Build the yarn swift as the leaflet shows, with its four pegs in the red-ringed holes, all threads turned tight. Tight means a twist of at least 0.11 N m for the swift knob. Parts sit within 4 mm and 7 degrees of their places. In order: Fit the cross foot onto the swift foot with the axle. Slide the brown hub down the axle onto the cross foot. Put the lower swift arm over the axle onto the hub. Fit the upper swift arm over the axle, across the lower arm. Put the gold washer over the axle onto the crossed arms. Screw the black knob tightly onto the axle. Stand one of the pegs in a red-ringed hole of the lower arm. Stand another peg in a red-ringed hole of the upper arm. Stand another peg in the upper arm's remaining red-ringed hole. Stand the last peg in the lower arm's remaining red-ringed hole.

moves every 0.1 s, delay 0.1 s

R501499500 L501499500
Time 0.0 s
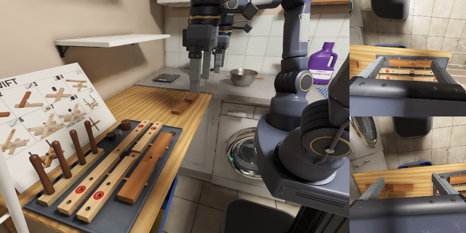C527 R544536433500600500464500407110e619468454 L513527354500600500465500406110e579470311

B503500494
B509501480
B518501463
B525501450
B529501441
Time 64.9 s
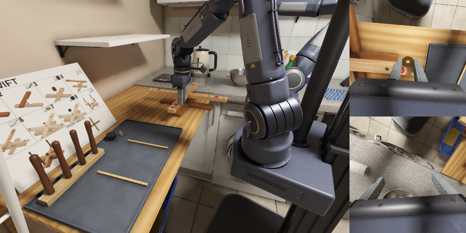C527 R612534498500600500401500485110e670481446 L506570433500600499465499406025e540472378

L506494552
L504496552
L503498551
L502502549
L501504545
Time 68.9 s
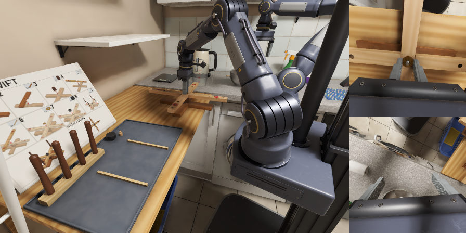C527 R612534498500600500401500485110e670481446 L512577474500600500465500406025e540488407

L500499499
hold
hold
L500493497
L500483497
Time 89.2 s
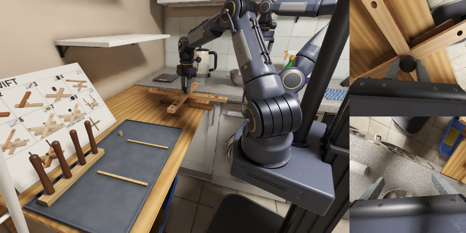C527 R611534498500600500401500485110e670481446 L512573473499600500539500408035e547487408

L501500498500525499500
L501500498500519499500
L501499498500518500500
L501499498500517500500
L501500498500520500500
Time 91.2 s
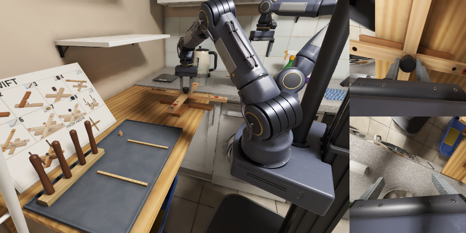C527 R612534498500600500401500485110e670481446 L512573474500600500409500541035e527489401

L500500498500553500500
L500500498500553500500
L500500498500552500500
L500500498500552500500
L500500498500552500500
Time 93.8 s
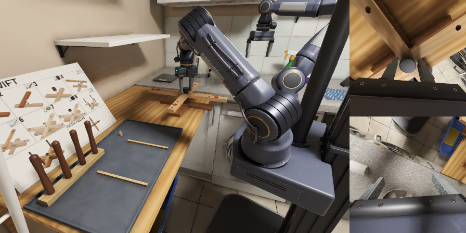C527 R612534498500600500401500485110e670481446 L512574473500600500577500564046e515495397

L500499499500448500500
L500499498500448500500
L500499498500448500500
L500499499500449500500
L501499499500448500500
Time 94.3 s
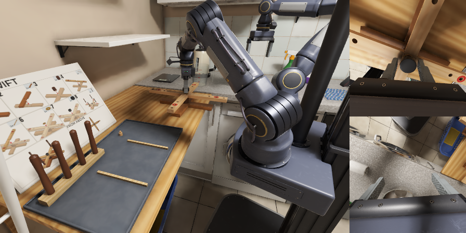C527 R612534498500600500401500485110e670481446 L512574473500600500488500599046e521492399

L501499499500448500500
L500499498500447500500
L500499498500447500500
L500499499500448500500
L500499499500448500500
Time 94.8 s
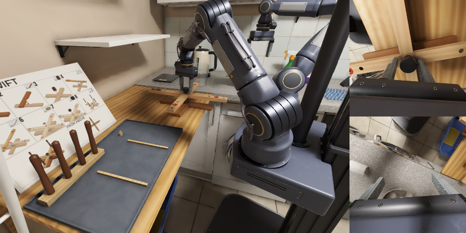C527 R612534498500600500401500485110e670481446 L512573473500600500410500544046e528489401

L500500498500448500500
L500500498500448500500
L500499499500449500500
L500499499500447500500
L500499499500447500500
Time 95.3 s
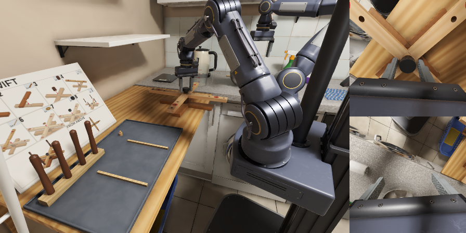C527 R612534498500600500401500485110e670481446 L512574473500600500414500450046e535487403

L501499499500448500500e518499507
L501499499500448500500
L500499498500447500500
L500500498500448500500
L500500498500447500500
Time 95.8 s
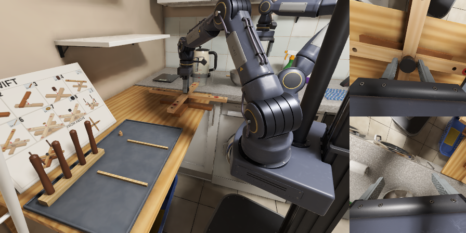C527 R612534498500600500401500485110e670481446 L512574473500600500495500400046e544487407

L500499499500448500500
L500499499500448500500
L500499498500448500500
L501500498500448500500
L501500498500447501500
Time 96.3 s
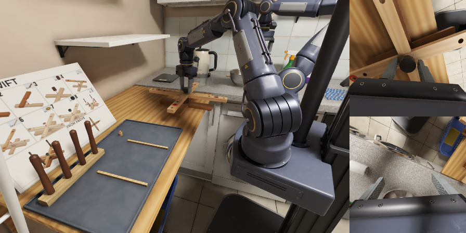C527 R612534498500600500401500485110e670481446 L512574473500600500581499441046e551488411

L500499499500447501500
L500499499500449500500
L500499499501452500500
L500499498501470500500
hold
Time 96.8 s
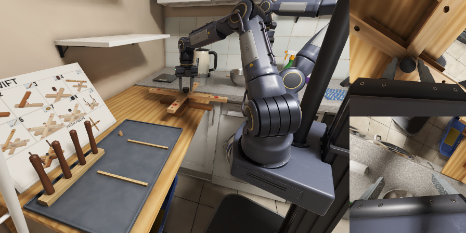C527 R612534498500600500401500485110e670481446 L512573473500600500598500522046e558490414

L500500499500498500500
L500500499500500500460
L500499499500500500460
L500499498500501500460
hold
L500499499500500500500
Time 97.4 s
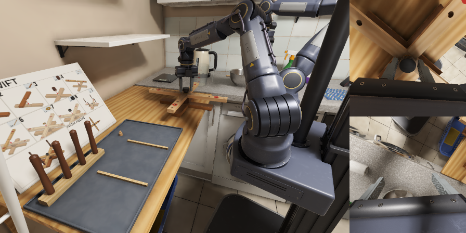C527 R612534498500600500401500485110e670481446 L512574473500600500597500523042e558490414

L500499499500500500464
hold
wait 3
L500499499500522500500
L500499499500544500500
L500499499500551500500e490495494
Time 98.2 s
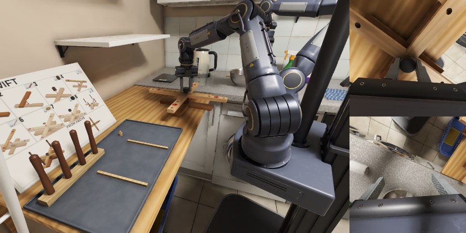C527 R612534498500600500401500485110e670481446 L512574473500600500600500501035e555489413

L501499499500552500500
L501499499500552500500
L501499499500553500500
L501499499500552500500
L501499499500552500500
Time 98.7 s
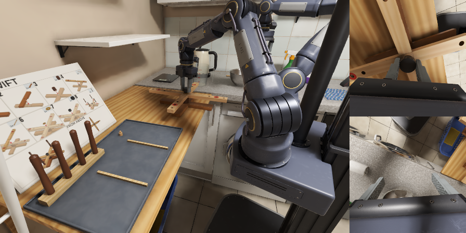C527 R611534498500600500401500485110e670480446 L512574473500600500556500417035e548487409

L501499499500552499500
L501499498500552499500
L501499498500552500500
L501499498500552500500
L501499498500551499500
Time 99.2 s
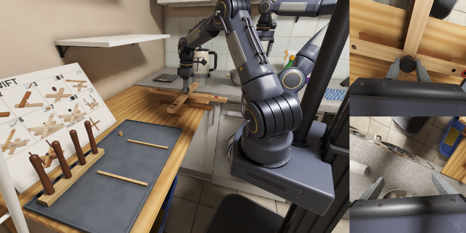C527 R612534498500600500401500485110e670481446 L512574474499600500460500408035e540486405

L501499498499552499500
L501499498499553500500
L501499498500553500500
L500499498500552499500
L500499498499552500500
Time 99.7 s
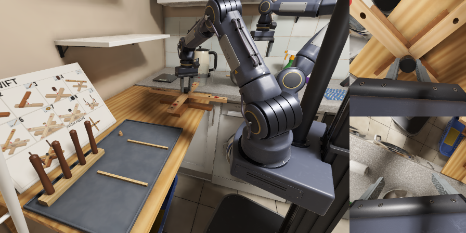C527 R612534498500600500401500485110e670481446 L513574474499600500402500483035e532488402

L500499498500553500500
L500499498500553500500
L500499498500552500500
L500499498500552500500
L500499498500551500500
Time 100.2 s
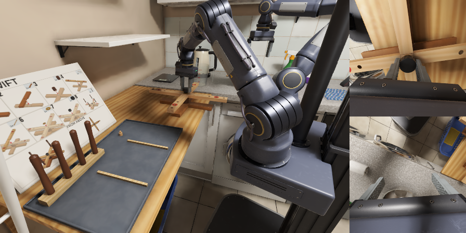C527 R612534498500600500401500485110e670481446 L513574474500600500432500573035e524490400

L500499498500552500500
L500499498500553500500e491505498
L500499498500552500500
L500499499500553500500
L500499499500553500500
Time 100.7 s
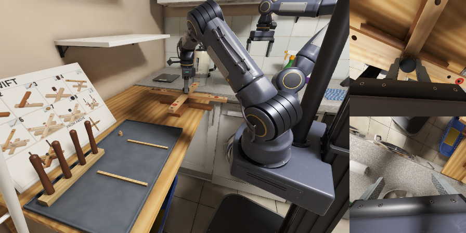C527 R612534498500600500401500485110e670481446 L513574473500600500524500597035e518493398

L500499499500552500500
L500499499500552500500
L500499499500552500500
L500499499500548500511
L500499499500530500500
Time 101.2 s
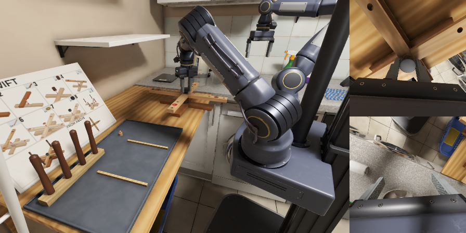C527 R611534498500600500401500485110e670481446 L512574473500600500594500534035e512497397

hold
hold
hold
hold
L500499499500478500500
L500499499500456500500
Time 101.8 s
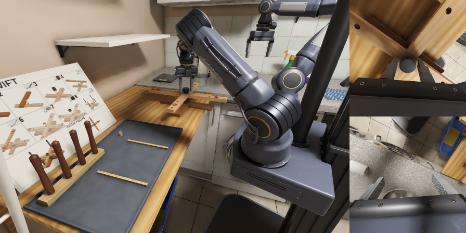C527 R611534498500600500401500485110e670481446 L512574473500600500598500521046e513497397

L501499498501449500500
L501500498501447501500
L500499498500447500500
L500499499500447500500
L500499499500447500500
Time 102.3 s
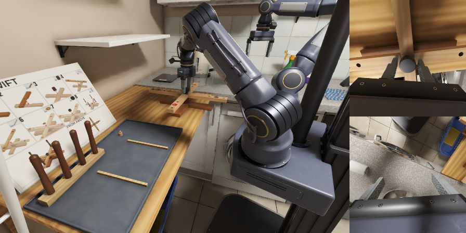C527 R612534498500600500401500485110e670481446 L512574473500600500538500593046e519493398

L500499499500447500500
L500499499500447500500
L500499499500448500500
L500499498500448500500
L500499498500448500500
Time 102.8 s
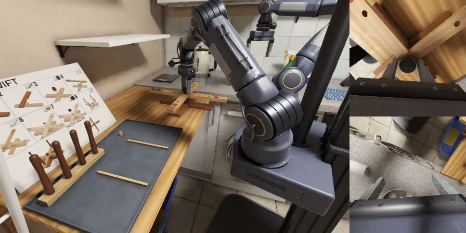C527 R612534498500600500401500485110e670481446 L512574474500600500443500582046e525490400

L501499499500448500500
L500499499500447500500
L500500498500448500500
L500500498500448500500
L500499499500448500500
